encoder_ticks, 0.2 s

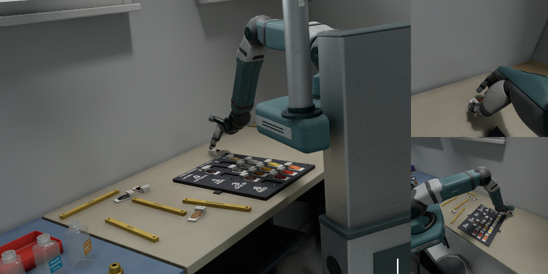R joints -5 75 79 -32 43, 774 98 46, 41 45 -80, 87 -46 19, 18, tips 15 24 124, 15 70 126, 6 43 74. Torso joints 799. Base. Camera -978 708 582, 92 -31 -26, -34 -93 -11
1990,2902,2942,1684,2532,18,15,24,124,15,70,126,6,43,74,799,0,0,2048

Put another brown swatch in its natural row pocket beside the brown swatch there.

1989,2911,2934,1678,2534,18,15,24,124,15,69,126,6,43,74,799,0,0,2048
